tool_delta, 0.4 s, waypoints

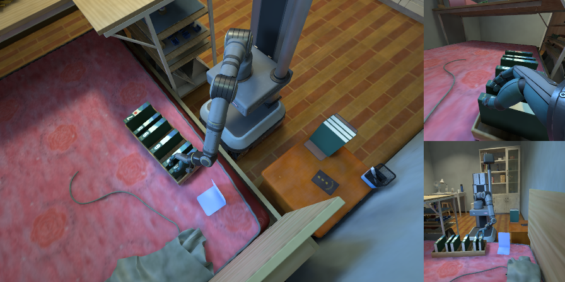R -265 973 289, -57 70 -42, -64 -7 76, 27, tips 13 20 104, 17 59 105, 4 59 105. Base. Camera 1135, -7 92 40, 100 8 0

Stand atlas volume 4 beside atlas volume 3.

R492498528500500500503t499498500i500501500m500502500
